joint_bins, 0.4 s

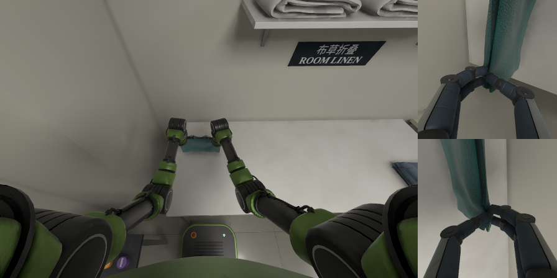R joints -19 22 79 2 -102 20, 658 -46 1021, 62 1 -79, 79 -3 62, 0, tips 0 -5 141, 12 11 146, -12 10 145. L joints -8 19 83 -1 -104 7, 663 160 1021, 61 1 -79, -79 3 -61, 0, tips 0 5 141, 12 -8 144, -12 -11 146. Torso joints 807. Base. Head 0 55. Camera 108 1 1802, 57 0 -82, 0 -100 0

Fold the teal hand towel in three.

122 106 146 127 134 133 0 128 128 128 128 128 128 128 128 128 126 104 147 127 135 131 0 128 128 128 128 128 128 128 128 128 128 128 128 128 128 128
